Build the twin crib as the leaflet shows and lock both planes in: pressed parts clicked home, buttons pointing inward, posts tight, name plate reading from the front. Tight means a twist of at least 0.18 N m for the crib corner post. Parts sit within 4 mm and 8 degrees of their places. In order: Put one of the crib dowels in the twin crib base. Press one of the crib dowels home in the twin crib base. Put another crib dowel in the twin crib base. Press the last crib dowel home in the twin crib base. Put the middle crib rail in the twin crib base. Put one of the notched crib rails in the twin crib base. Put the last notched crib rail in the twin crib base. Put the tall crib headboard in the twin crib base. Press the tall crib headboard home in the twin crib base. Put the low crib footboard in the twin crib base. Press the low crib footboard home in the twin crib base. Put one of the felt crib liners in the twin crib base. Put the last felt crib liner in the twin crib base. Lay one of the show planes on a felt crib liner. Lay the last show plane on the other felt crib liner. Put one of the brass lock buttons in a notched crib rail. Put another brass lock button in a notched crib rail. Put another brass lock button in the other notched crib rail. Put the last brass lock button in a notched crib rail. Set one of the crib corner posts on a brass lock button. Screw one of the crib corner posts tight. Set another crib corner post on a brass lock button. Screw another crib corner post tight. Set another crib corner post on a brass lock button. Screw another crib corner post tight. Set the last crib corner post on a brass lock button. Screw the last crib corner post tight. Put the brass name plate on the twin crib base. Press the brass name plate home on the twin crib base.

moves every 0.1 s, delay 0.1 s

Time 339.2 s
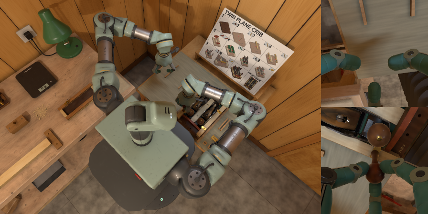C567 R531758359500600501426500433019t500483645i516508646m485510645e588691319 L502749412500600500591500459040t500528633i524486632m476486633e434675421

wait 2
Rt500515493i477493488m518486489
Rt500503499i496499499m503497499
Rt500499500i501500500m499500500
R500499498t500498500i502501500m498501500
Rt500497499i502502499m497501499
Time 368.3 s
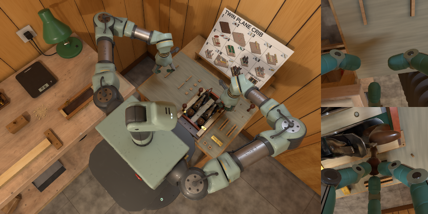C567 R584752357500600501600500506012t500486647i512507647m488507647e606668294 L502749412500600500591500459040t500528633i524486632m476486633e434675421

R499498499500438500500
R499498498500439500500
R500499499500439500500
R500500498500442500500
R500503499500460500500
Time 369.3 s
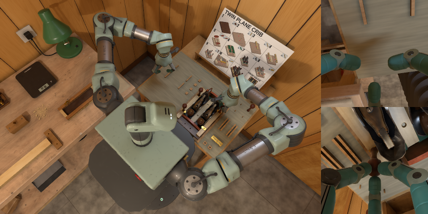C567 R584753356500600500539500592012t500487646i513507646m488508647e605665295 L502749412500600500591500459040t500528633i524486632m476486633e434675421

R500504499500563500500m501499500
R500504498500563500500
R500503498500564500500t500499501i499500501
R500503499500563500500
R500504499500563500500
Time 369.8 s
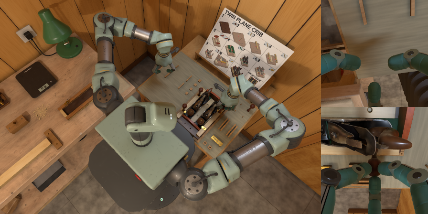C567 R584754356500600500598500519012t500487646i513507646m488508647e606669294 L502749412500600500591500459040t500528633i524486632m476486633e434675421

R500504499500563500500t500498501m501498499
R500504498500564500500
R500504498500563500500
R500503498500563500500i500501500m502497499
R499503498500563500500m502496499
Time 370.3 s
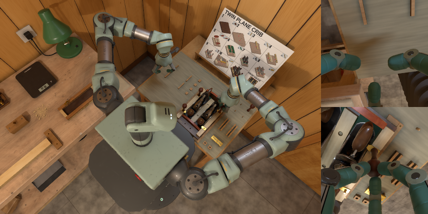C567 R584754357500600500570500429014t500484647i512507647m487509647e607673293 L502749412500600500591500459040t500528633i524486632m476486633e434675421

R499503498500563500500t500501499e502518497
R499503499500563500500t500502499i499501499m502495499
R500503499500563500500
R500502499500564500500i498500499m502494499
R500502498500564500500t500502499i497500499
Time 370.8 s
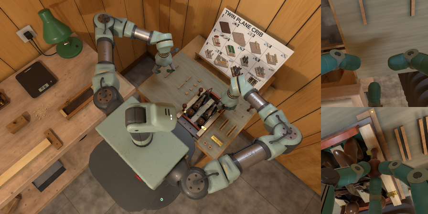C567 R584754356500600500480500402015t500485647i514507647m487509647e608679292 L502749412500600500591500459040t500528633i524486632m476486633e434676421

R500502498500563500500
R500502499500563500500t500503499m502494498
R500502499500563500500i496500499m503494498
R500502499500564500500m503493498
R500502499500563500500
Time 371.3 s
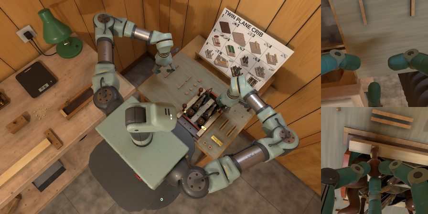C567 R583754356500600501411500454014t500485647i514507647m487508647e608685290 L502749412500600500591500459040t500528633i524486632m476486633e434676421

R500502499499563500500i495500499
R500502499499563500500t500504499m503493498
R500502499500564500500i494500499
R501502498500564500500
R501502498500563500500t500505498
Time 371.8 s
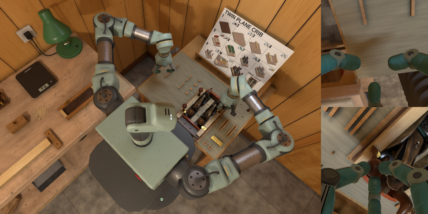C567 R583754356500600500412500548014t500485647i514507647m487507647e608692290 L502749412500600500591500459040t500528633i524486632m476486633e434676421

R501502498500560500500i494499498m504494497
R500502499500542500500t500505498
hold
Rt500506498i494498497
R501502498m505494497
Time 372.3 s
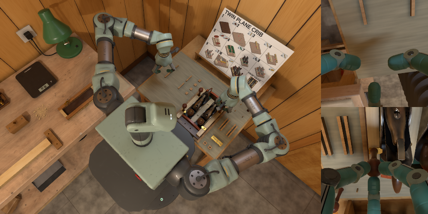C567 R583754357500600500478499598014t500485647i513508647m487507647e607698290 L502749412500600500591500459040t500528633i524486632m476486633e434676421

hold
Rt500506497
R501498498t500506497m506495497
R501495498500498500500t500507497i494498497
R501494499500479500500
R500497498500458500500
R500498498500444500500t500498500
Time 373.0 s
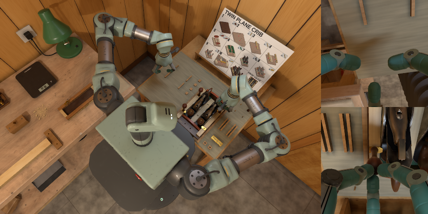C567 R584753357500600500471500596006t500490645i510508646m489504646e607697289 L502749412500600500591500459040t500528633i524486632m476486633e434676421

R500498498500440500500t500496502m501501500
R500499498500438500500t500495502i500498500m499503501
R499499498500438500500i503500501m498504501
R499499499501438500500i504501502m497504501
R499499499500438500500i504501502m497504501
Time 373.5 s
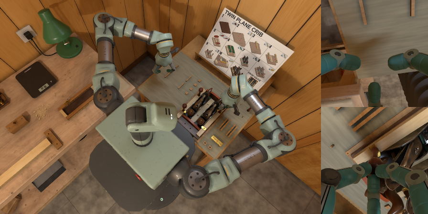C567 R584753356500600500406500533006t500487646i508506645m490504645e608689290 L502749412500600500591500459040t500528633i524486632m476486633e434675421

R500499499500438500500m498502501
R500498499500438500500
R500498498501439500500
R500498498501439500500
R500499498500438500500
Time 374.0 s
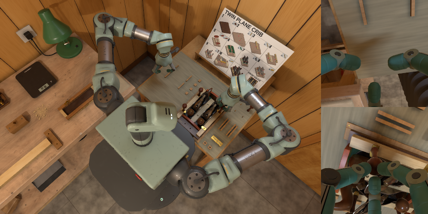C567 R584753356500600500426500433012t500486647i512506646m487508646e608682291 L502749412500600500591500459040t500528633i524486632m476486633e434675421

R500499499500438500500
R500499499500438500500
R500499499500439500500
R499498499500438500500
R499498499500438500500
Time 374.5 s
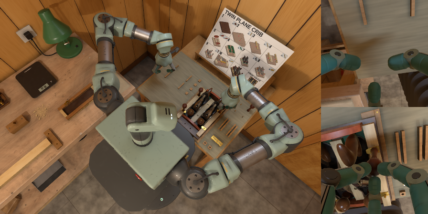C567 R584753357500600500515500401012t500486647i512506646m487508646e607676292 L502749412500600500591500459040t500528633i524486632m476486633e434675421

R500498498501438500500
R500499498500438500500
R500499498500438500500
R500499499500438500500
R500499499500439500500
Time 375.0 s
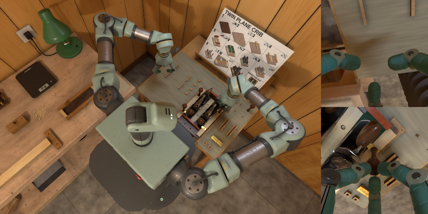C567 R584753356501600500591499458012t500486647i512506646m487508646e606671293 L502749412500600500591500459040t500528633i524486632m476486633e434675421

R500499499500439500500
R499499498500438500500
R500499498500438500500
R500498498500438500500
R500499499500438500500
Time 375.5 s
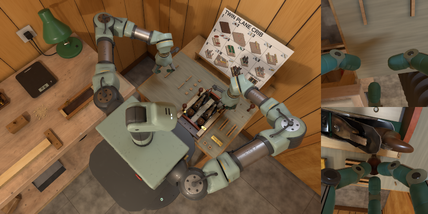C567 R584753356501600500585499552012t500486647i512506646m487508646e605667294 L502749412500600500591500459040t500528633i524486632m476486633e434676421

R499498499500438500500
R499499499500442500500
R500503498500460500500
R500507498500484500500
R500507498500517500500
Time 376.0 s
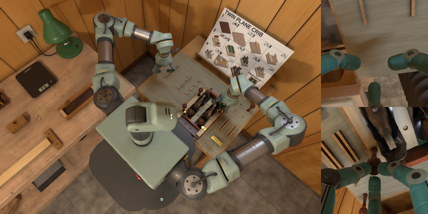C567 R584753357500600500519499598012t500486646i512507646m487508646e604664295 L502749412500600500591500459040t500528633i524486632m476486633e434675421

R500504498500543500500
R500504498500558501500
R500504498500562501500i501501501m501499500
R500504498500563500500
R500504498499564500500
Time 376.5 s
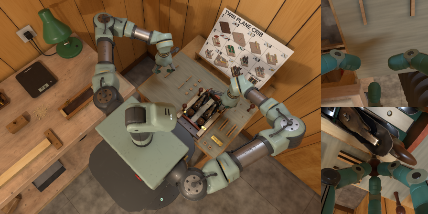C567 R584754356500600501577500563011t500486646i512506646m488508647e605667295 L502749412500600500591500459040t500528633i524486632m476486633e434676421

R500504499500564500500t500499501
R500503499500563500500i501501501
R500503498500563500500m501498500
R500503498500563500500
R500503499500564500500
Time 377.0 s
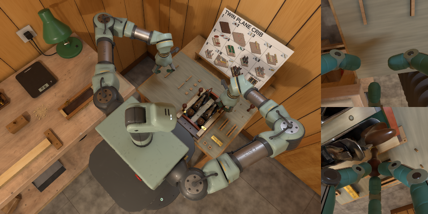C567 R584754356500600500596500471012t500486646i512507647m488508647e606671294 L502749412500600500591500459040t500528633i524486632m476486633e434676421

R500504499500563500500
R500503499500563500500m501497499
R500503498500563500500e502518498
R500503499500564500500
R500503499500564500500t500498501m501496499
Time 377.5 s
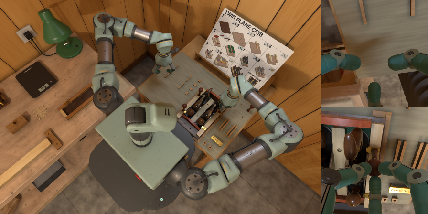C567 R583754356500600500529500404013t500486647i513508647m488508647e607676292 L502749412500600500591500459040t500528633i524486632m476486633e434676421

R500503499500563500500
R501503498500563500500
R500503498500563500500i498500499
R500502498500564500500t500501500m501496499
R500502499500563500500
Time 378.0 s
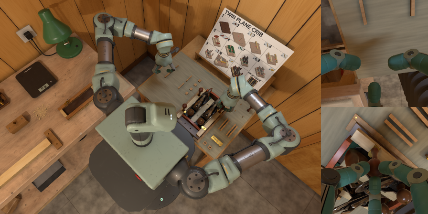C567 R583754356500600500444500417015t500484648i514507647m488508647e608682291 L502749412500600500591500459040t500528633i524486632m476486633e434676421

R501502499500563500500t500502499m501496499
R501502499500563500500i497500499
R500502498500564500500t500502499i496500499
R500502498500564500500t500503499m501495499
R500502498500563500500i495500499
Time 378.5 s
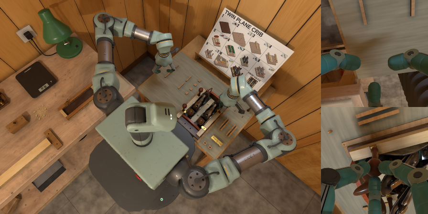C567 R583754357500600501401500511014t500484647i514507647m488507647e608689290 L502749412500600500591500459040t500528633i524486632m476486633e434676421

R500502498500563500500
R500502498499563500500
R500502499499564500500t500504498
R501502499500560500500i495499499
R501502498500542500500
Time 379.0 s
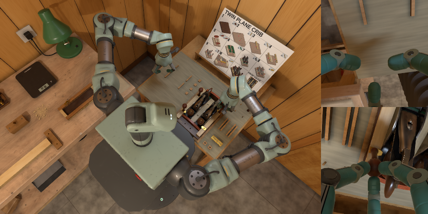C567 R583754357500600500454500589014t500484647i513507647m487507647e607696290 L502749412500600500591500459040t500528633i524486632m476486633e434676421

Rt500505498
Rm503497499
R501502498500502500500t500505498i495499498
Rt500506498i494499498
hold
hold
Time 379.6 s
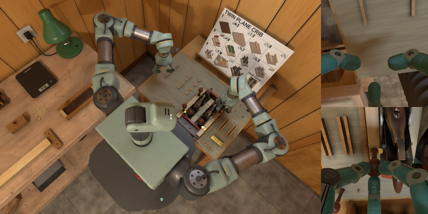C567 R583754356500600500478500598013t500485647i513507647m487507647e607699289 L502749412500600500591500459040t500528633i524486632m476486633e434676421

R500498499
R500495499500497500500t500506497
R500495499500479500500i494499497m504496498
R501497498500458500500
R501498498500444500500t500498501m501501499
R500498498500440500500t500496502i499498499m500502500
